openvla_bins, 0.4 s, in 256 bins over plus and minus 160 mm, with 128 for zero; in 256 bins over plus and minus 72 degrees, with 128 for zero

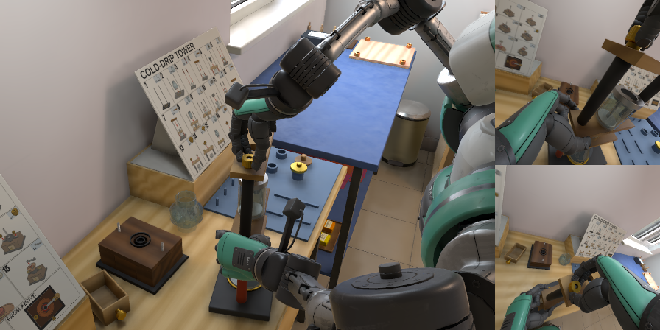R 4 -11 755, -5 83 55, -53 -49 69, 16, tips 13 31 124, 23 63 125, 6 61 125, -10 43 56, -22 42 51. L -7 137 848, 11 -1 99, 99 13 -11, 35, tips 16 -11 125, 16 -78 125, 6 -45 62, -10 -43 56, -22 -42 51. Base. Camera 1565, 4 -83 -55

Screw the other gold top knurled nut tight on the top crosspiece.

128 128 127 126 163 152 4 128 128 128 128 128 128 128 128 128 128 128 128 128 128 128 128 128 128 128 128 128 53 128 128 128 128 128 128 128 128 128 128 128 128 128 128 128 128 128 128
